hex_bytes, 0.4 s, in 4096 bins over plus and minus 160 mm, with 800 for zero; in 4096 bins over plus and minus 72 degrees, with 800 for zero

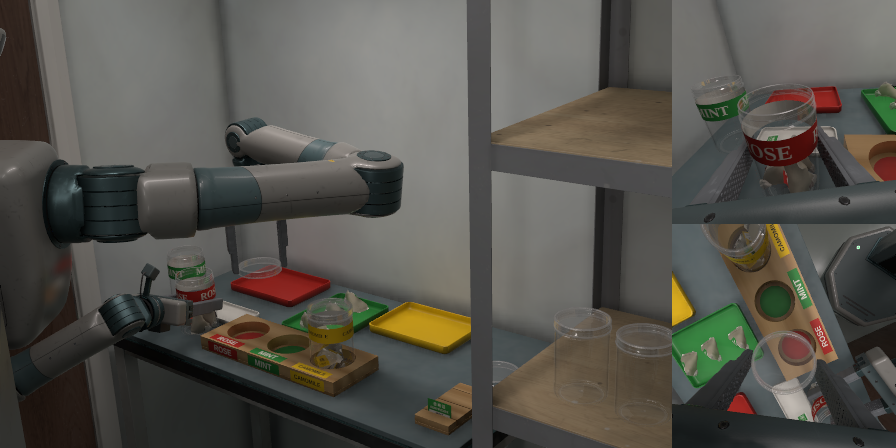R -193 681 1822, 0 100 0, -97 0 -26, 87. L -338 800 1924, 44 27 86, 89 0 -46, 79. Base. Camera 871, -2 32 95, 100 6 0

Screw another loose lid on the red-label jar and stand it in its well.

41AB4B81B8007F86CD7EC8008008008008008007E1800800800
